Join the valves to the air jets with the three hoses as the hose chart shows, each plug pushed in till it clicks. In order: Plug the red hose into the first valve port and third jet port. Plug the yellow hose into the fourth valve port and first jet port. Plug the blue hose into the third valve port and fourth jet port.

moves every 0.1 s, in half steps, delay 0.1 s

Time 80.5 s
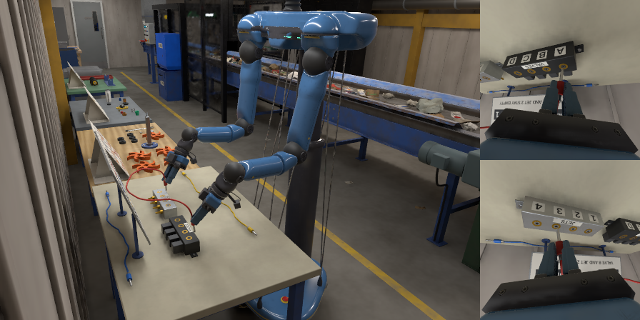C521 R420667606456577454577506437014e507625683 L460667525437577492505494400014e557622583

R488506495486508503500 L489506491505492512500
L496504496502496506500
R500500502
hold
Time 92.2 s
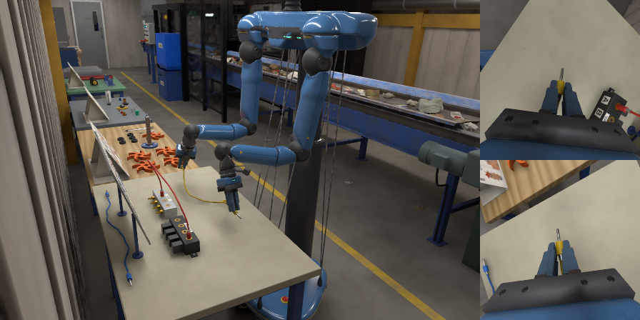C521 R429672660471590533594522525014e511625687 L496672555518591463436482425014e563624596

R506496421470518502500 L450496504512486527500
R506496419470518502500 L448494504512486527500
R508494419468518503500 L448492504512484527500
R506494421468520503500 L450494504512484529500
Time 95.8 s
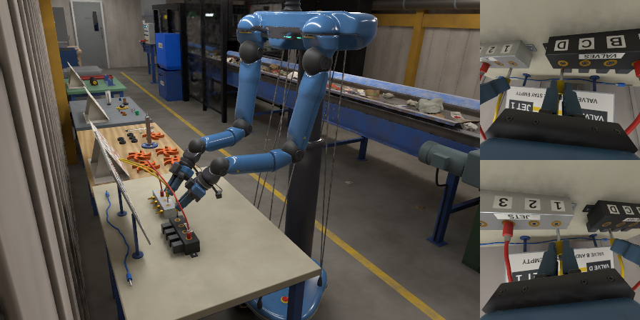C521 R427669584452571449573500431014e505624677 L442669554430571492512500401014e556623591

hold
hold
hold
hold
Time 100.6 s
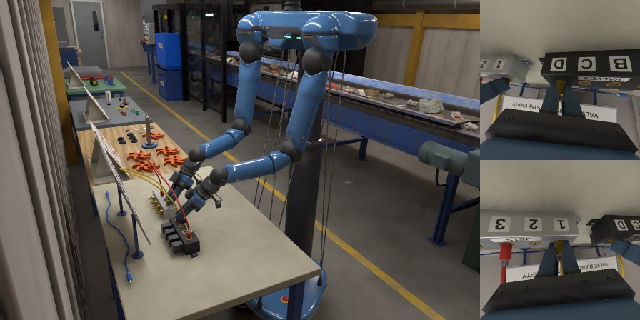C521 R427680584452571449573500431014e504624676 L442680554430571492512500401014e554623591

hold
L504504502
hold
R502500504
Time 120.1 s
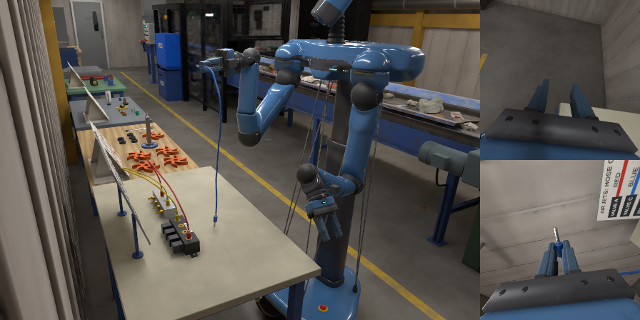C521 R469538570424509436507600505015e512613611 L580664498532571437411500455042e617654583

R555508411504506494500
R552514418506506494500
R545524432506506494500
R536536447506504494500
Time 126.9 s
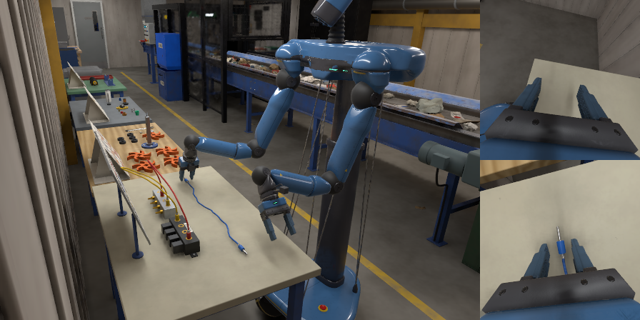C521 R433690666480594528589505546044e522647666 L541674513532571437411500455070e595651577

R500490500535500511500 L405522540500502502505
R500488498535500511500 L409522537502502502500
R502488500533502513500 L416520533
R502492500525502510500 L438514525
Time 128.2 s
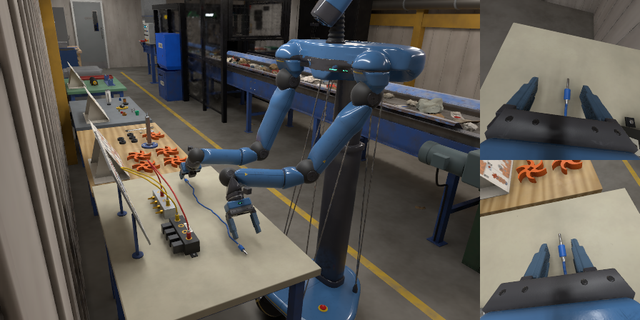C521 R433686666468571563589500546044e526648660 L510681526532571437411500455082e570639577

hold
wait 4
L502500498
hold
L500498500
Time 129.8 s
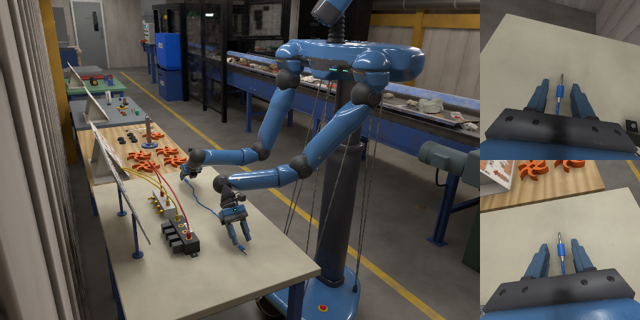C521 R434688666466571562588500548044e527649661 L505688523534570438412500452043e563633575

R500522500 L498522500
R502514500 L500512500
L500506500
hold
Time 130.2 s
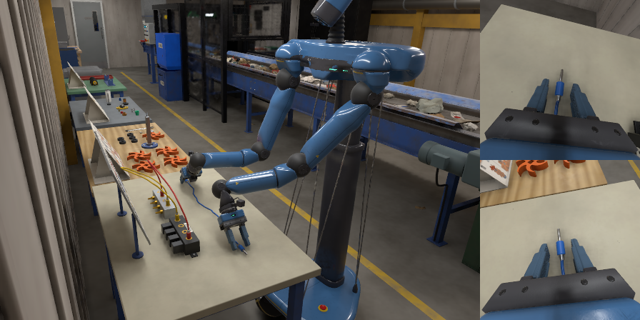C521 R434692666466571562588500548044e527649661 L505692523534570438412500452043e561631574

hold
R500502500500500500460 L500500500500500500460
R500502500500500500460 L500500500500500500460
R500502500500500500460 L500500500500500500460
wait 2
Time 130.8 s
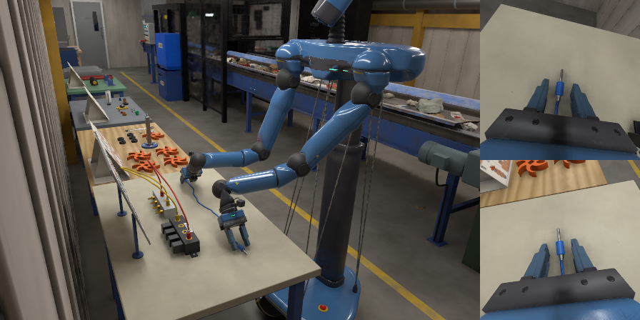C521 R434692666466571562588500548044e528649661 L505692523534570438412500452043e560631574

R500502502500500500468 L500500500500500500469
R500502502
hold
hold
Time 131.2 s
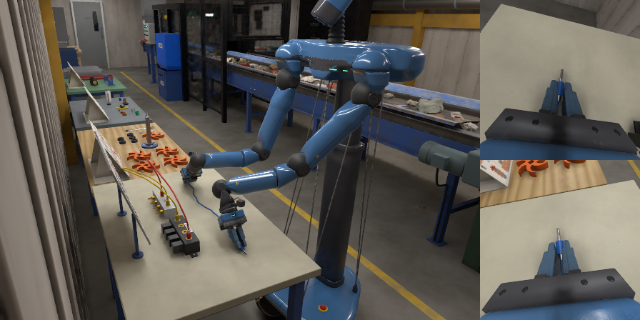C521 R434692666466571562588500548014e528649661 L505692523534571438412500452014e561631574

hold
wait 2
R500492500498500500500 L498492502502498504500
R498480498494504500500 L496480502504496506500
R495462490486508501500 L490462505507492511500
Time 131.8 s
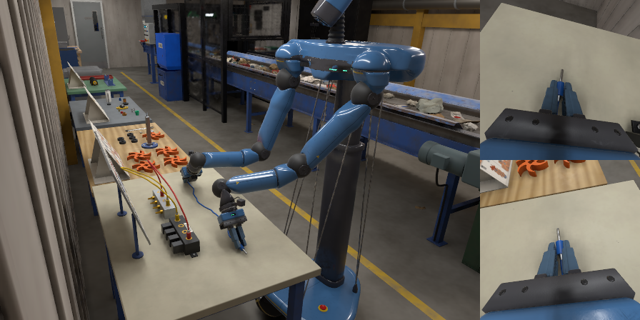C521 R434691666466572561588501548014e528649661 L504691523533572439413499451014e561631574

R492448481478512504500 L481448508510488519500
R490438473472516504500 L473442512512484525500
R489438467468520503500 L467440515514482527500
R489448463468520503500 L463446517514482527500
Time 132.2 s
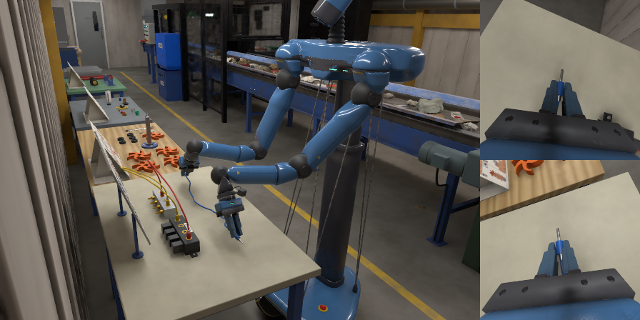C521 R432680661470581551592511538014e524647660 L500680525527581448419490442014e562632573

R487460463468520505500 L461458517514482527500
R487474463468520505500 L459474519514482529500
R489484461468518505500 L458486521516482529500
R489492459466518505500 L458492521516482529500
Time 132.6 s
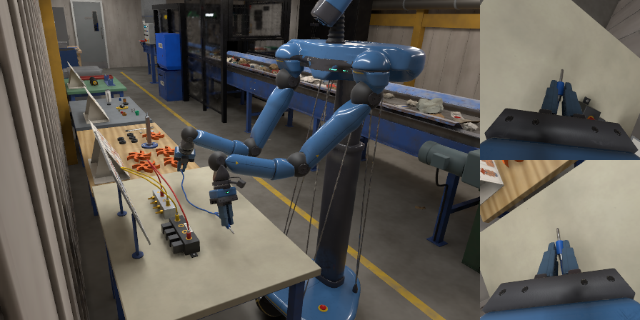C521 R429672653474590534596520519014e517644659 L491672529514591461431481430014e559629571

R487492459466520503500 L458494521514482529500
R487494459468518503500 L458494521514482529500
R487494459468518505500 L458494521516482529500
R489494459466518505500 L459494519516482529500
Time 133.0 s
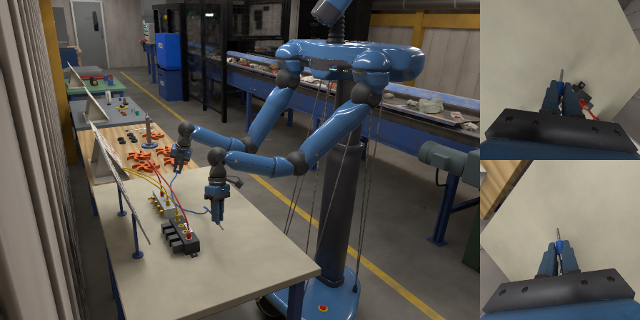C521 R426671643475596514597525499014e513642658 L481671534499596472447476419014e558628570

R489492459466518505500 L457494519515482531500
R487492459468520505500 L458494521515482531500
R487492459468520505500 L458492521514484529500
R487490459466518505500 L457492519514484529500
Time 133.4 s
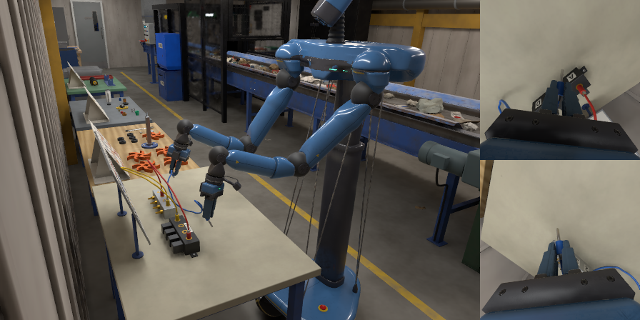C521 R423669634472596494594526478014e511641659 L471669538480596482465476410014e559628570

R485490459466518505500 L457492519514482529500
R485490459468518505500 L457490519516482529500
R487490459468520505500 L456490522516482529500
R487492459466520505500 L457492519514482529500
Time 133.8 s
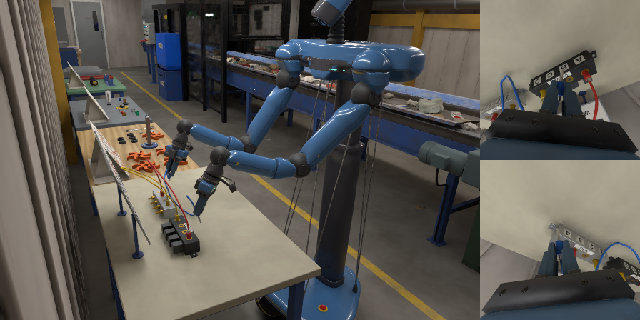C521 R420667626468592477590522461014e511641660 L463668542464592488480480404014e560629570

R485492461466518505500 L459492515514482529500
R481496467468518505500 L463496509515482531500
R478504476468518505500 L466502501515484531500
R474510482468518505500 L469510490514484529500
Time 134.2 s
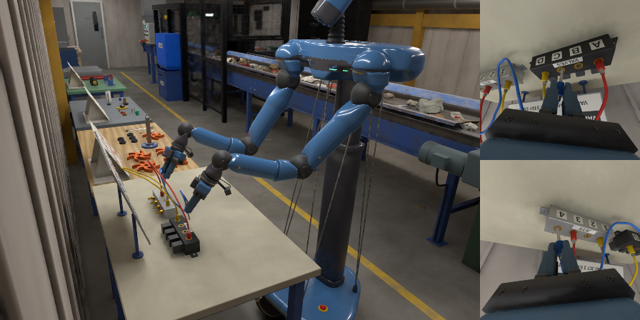C521 R416666617459582459581511442014e513642661 L452667545443582491500489401014e562631571

R473512488472516504500 L473514486514484525500
R479510492478512504500 L481510489510488519500
R488506495486508501500 L489506493505492512500
R496502498494504500500 L496502496502496506500
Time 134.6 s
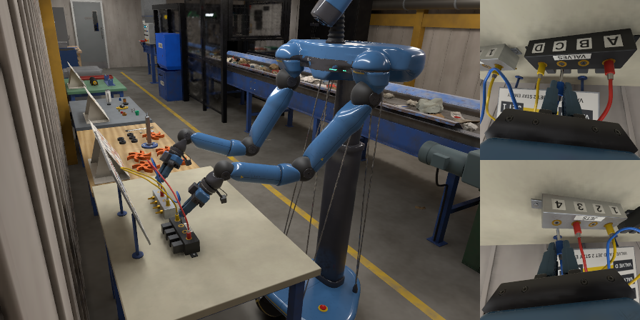C521 R411669614453572449574501432014e515643663 L447669543431572492511499401014e564633570

hold
hold
L502500500
hold
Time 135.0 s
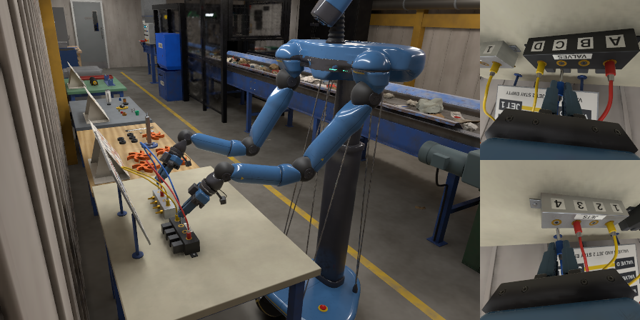C521 R411669614452571448573500432014e515644663 L447669543430571491512500401014e565633570

hold
hold
hold
hold
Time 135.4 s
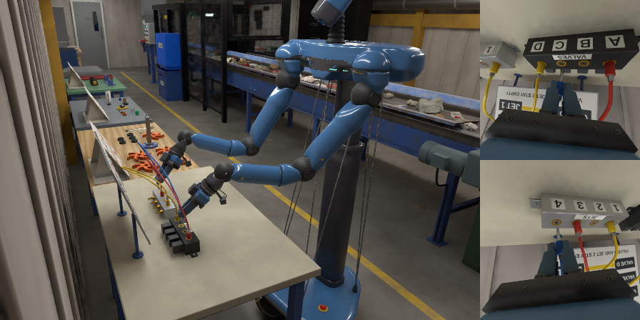C521 R411669614452571449573500432014e515644663 L447669543430571491512500401014e565633570

hold
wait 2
R502504502 L500504504
R504510504 L500510506
R504514504 L500514506
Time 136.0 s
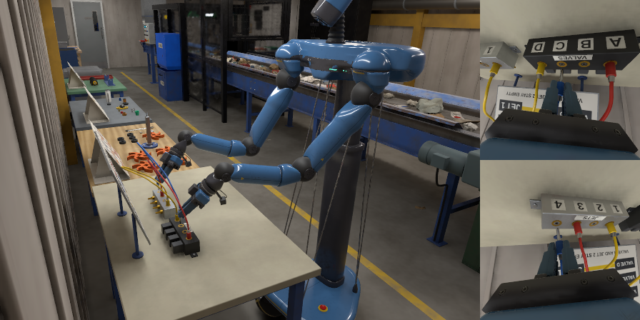C521 R411670614452571449573500432014e515644663 L447670543430571491512500401014e565633570

R502514502 L500516504
R500514502 L500516500
R500516500 L500516500
R500520500 L500518500
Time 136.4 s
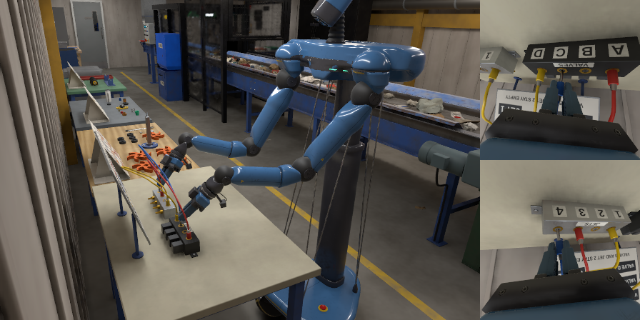C521 R411673615452571448573500432014e516644663 L447674544430571491512500401014e565634570

R500524500 L500522500
R502526502 L502526500
R500536500 L502536500
R498538500 L500540500
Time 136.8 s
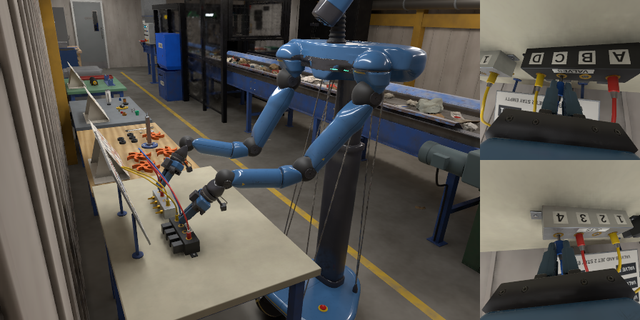C521 R411677615451570448573500432014e517644663 L447677544429570491512500401014e565634570

R500540500 L500542500
R500542500 L500542500
R498538498 L498538500
R498524500 L498522500
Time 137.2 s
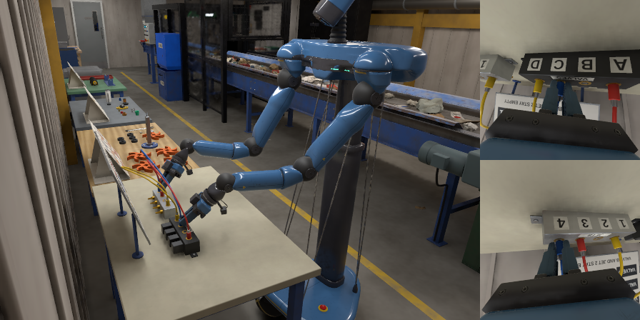C521 R411679615450569447573501432014e517645664 L447680544428569491512500401014e565633570

R500512500 L500510500
R500502500 L500502500
R500494500 L500494500
R500492500 L500492500
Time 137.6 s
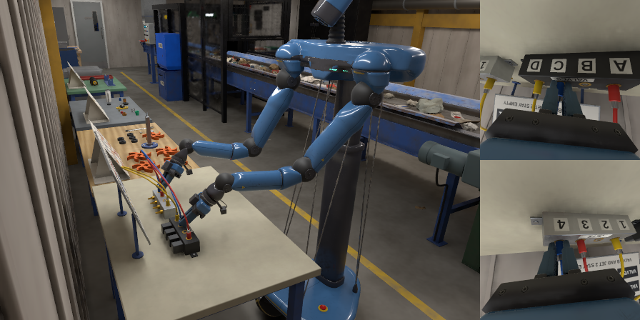C521 R411680615452571448573500432014e517645664 L447680544430570491512500401014e565634570

hold
hold
hold
R500492500
R500494500 L500494500
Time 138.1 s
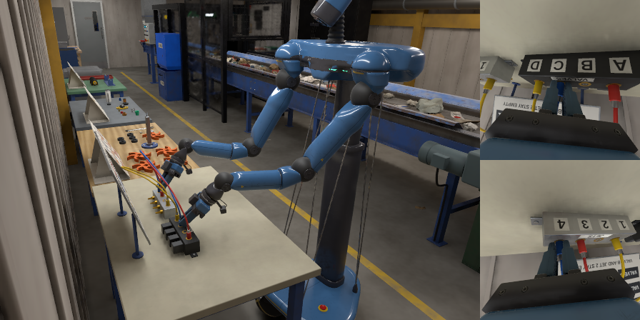C521 R411680615453572449573500432014e517645663 L447680544431572492512500401014e565634570

R500498500 L500498500
R500500500498500502514 L500498500500500502514
hold
R500502500
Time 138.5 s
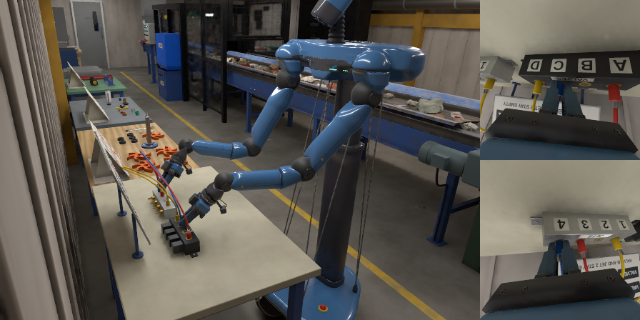C521 R411679615452571449573500432015e517644663 L447680544430571492512500401015e565633570

hold
hold
hold
R504496504 L504500502
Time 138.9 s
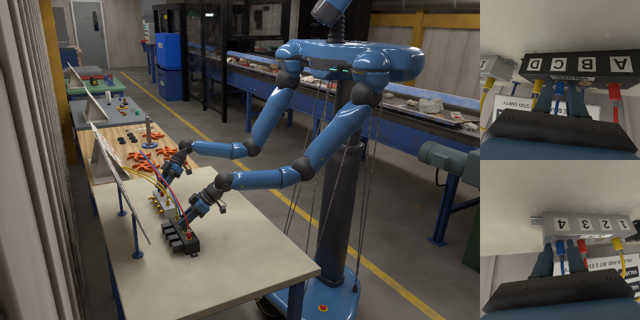C521 R411680615452571448573500432028e517645663 L447680544430571492512500401028e565633570

R509492507 L510496501
R517486517 L524486504
R528474530 L543476505
R539466541500500500505 L558468503500500500505
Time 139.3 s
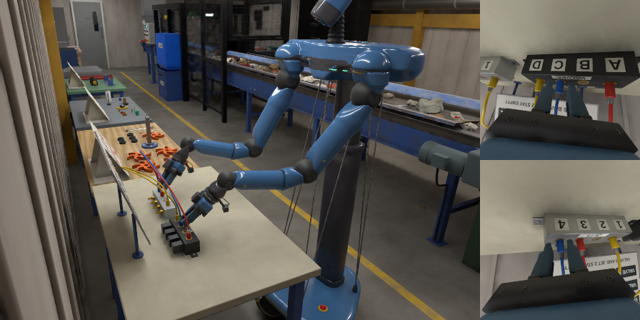C521 R413678616452571448573500432028e519646664 L449679544430571492512500401028e567636571

R546462548 L572462498
R548464550500500500517 L579464488500500500517
R546466548 L582468475
R544468545500500500515 L583468465500500500523
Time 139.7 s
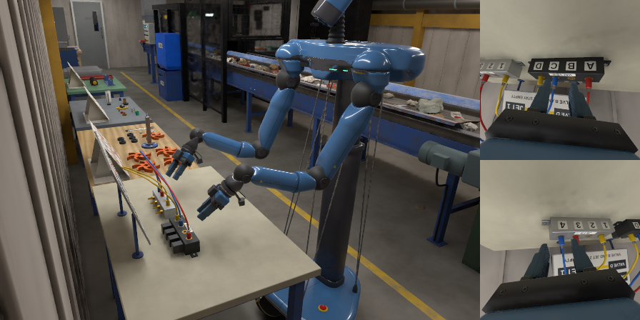C521 R424669628452571449573500431045e527649669 L467670543430571491512500401043e580644573

R542470543 L583470459
R539472541500500500512 L579472460500500500512
R537474539 L575472464
R531478534500498500504 L562478471500500500504
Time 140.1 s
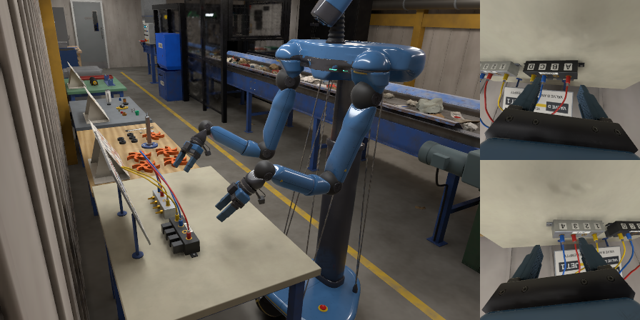C521 R433663638451571449573500431071e534652672 L485663534430571491512500401071e592649573

R520484522 L540486479
R511492511500500498500 L521492486
hold
hold
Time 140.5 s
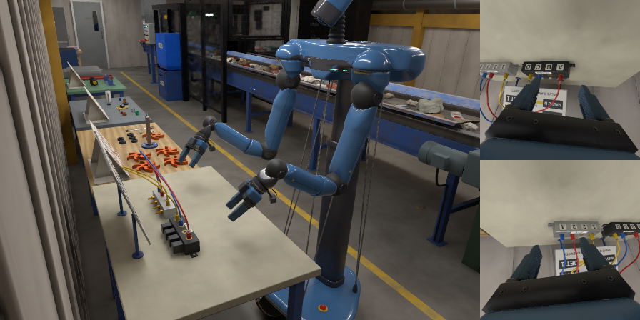C521 R437660642452571448573500432075e537652673 L493660530430571491512500401075e598651573

L500500500
hold
hold
hold
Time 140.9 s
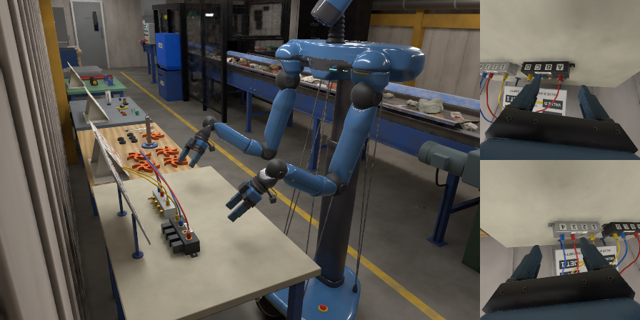C521 R437660642452571448573500432075e537652673 L493661530430571491512500401075e598651572

hold
hold
hold
hold
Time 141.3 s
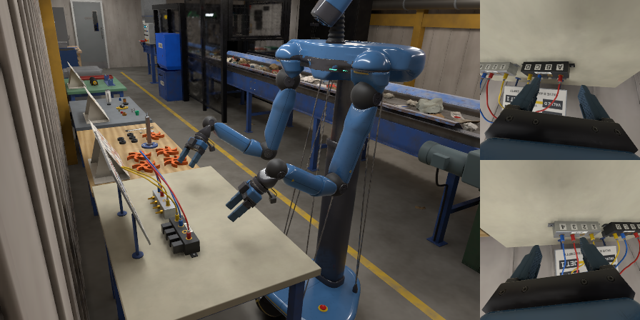C521 R437660642452571448573500432075e537652673 L493661530430571491512500401075e598651573

hold
hold
hold
hold
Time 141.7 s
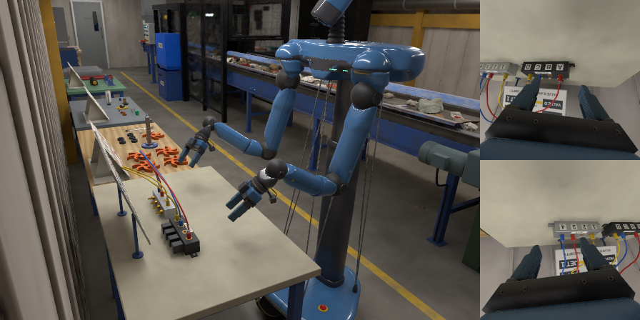C521 R437660642452571448573500432075e537652673 L493660530430571491512500401075e598651573

done
